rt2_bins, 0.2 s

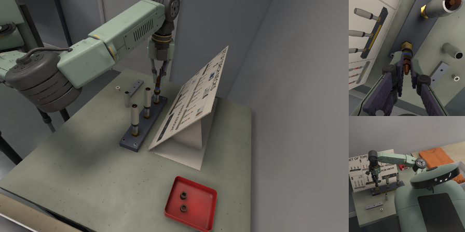R 612 290 150, 0 0 -100, -77 -63 0, 10. Base. Camera 899 -192 526, -26 65 -71, 86 49 14

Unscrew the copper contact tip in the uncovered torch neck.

0 128 128 128 129 127 207 255 128 128 128
